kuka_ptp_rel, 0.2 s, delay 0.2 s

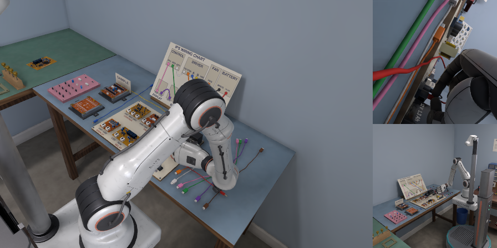R joints 21 39 121 47 97 87, 558 102 871, 74 63 -26, -66 75 -5, 0, tips 21 55 155, 26 78 158, 10 64 89, -15 61 80, -32 60 72. Torso joints 503. Base. Camera -134 -354 1719, 62 42 -66, 63 -77 11

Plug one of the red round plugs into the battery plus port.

PTP_REL {A1 -0.05, A2 -0.50, A3 0.15, A4 -0.05, A5 0.09, A6 0.30}
SET_thumb({thumb_x -4.9, thumb_y -20.7, thumb_z 11.4})
SET_index({index_x -4.8, index_y 20.0, index_z 13.0})
